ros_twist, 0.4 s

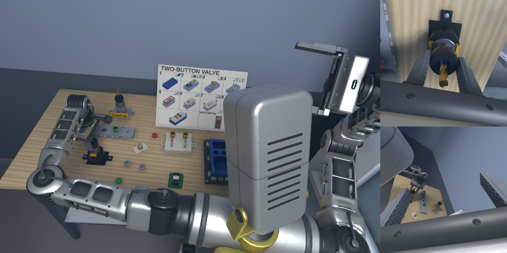R 257 -9 597, 13 99 -2, 67 -7 74, 110. L 332 584 106, 0 0 -100, -100 -4 0, 41. Base. Camera -186 158 856, 68 6 -73, 17 -98 8

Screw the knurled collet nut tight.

right_twist: {linear: {x: 0.000, y: 0.000, z: 0.000}, angular: {x: 0.00, y: 0.00, z: 0.00}}
right_gripper: {position: 0.110}
left_twist: {linear: {x: -0.001, y: 0.000, z: -0.001}, angular: {x: 0.00, y: 0.00, z: -2.09}}
left_gripper: {position: 0.031}
cmd_vel: {linear: {x: 0.000, y: 0.000}, angular: {z: 0.000}}
